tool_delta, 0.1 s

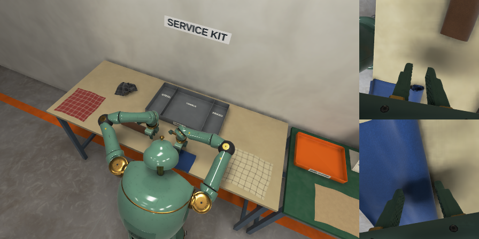R 83 1248 725, 0 100 -1, 40 1 92, 50. L -110 1198 795, 0 100 1, 41 -1 91, 22. Base. Camera 1287, 5 78 62, 100 -7 0

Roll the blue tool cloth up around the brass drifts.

R500500510500500500500 L500500500 B500500500
